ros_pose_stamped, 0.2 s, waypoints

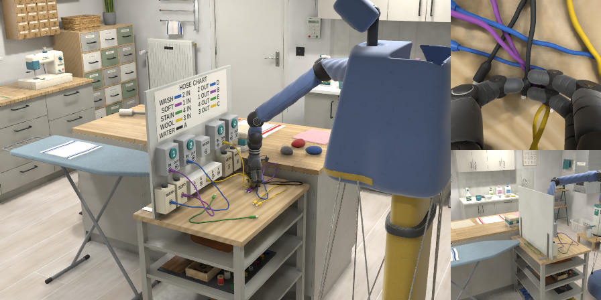R 767 -425 13, 3 5 -100, -74 67 1, 5, tips 0 -15 159, 15 12 160, -15 13 162. Base. Camera -516 1993 1134, 49 -81 -32, -86 -51 -2
pose: {position: {x: 0.7667, y: -0.4246, z: 0.0127}, orientation: {x: -0.406, y: 0.913, z: 0.016, w: 0.026}}
gripper: {position: 0.0053}
thumb: {thumb_x: 0.0000, thumb_y: -0.0152, thumb_z: 0.1592}
index: {index_x: 0.0152, index_y: 0.0118, index_z: 0.1596}
middle: {middle_x: -0.0152, middle_y: 0.0134, middle_z: 0.1618}
base: {forward: 0.0000, left: 0.0000, turn_left: 0.000}

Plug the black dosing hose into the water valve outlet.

pose: {position: {x: 0.7763, y: -0.4261, z: 0.0227}, orientation: {x: -0.386, y: 0.922, z: 0.017, w: 0.030}}
gripper: {position: 0.0000}
thumb: {thumb_x: 0.0000, thumb_y: -0.0032, thumb_z: 0.1522}
index: {index_x: 0.0152, index_y: 0.0038, index_z: 0.1556}
middle: {middle_x: -0.0152, middle_y: 0.0004, middle_z: 0.1548}
